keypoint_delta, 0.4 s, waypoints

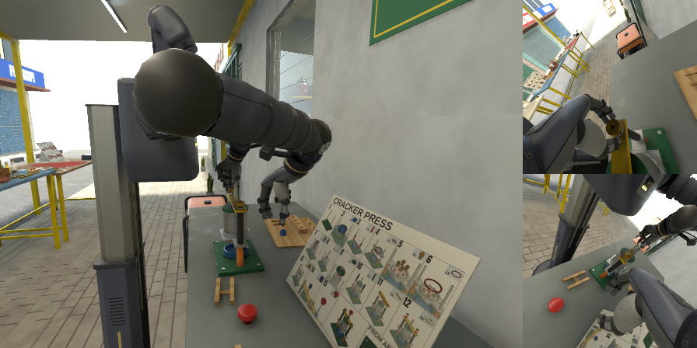R 34 215 623, 0 100 0, -56 0 83, 43, tips 14 18 124, 24 76 126, 6 76 125, -10 40 66, -21 39 60. L -107 230 983, 0 100 0, 58 0 -82, 31, tips 16 -25 124, 24 -71 125, 6 -71 125, -10 -41 57, -22 -41 51. Base. Camera 466, 0 17 98, 100 -1 0

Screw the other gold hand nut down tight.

R500500501502500496497500504t500500500i500500500m501501500r500500500l501500500 L502500503531501536466501463t500507500i499496500m500495500r500501506l501502507
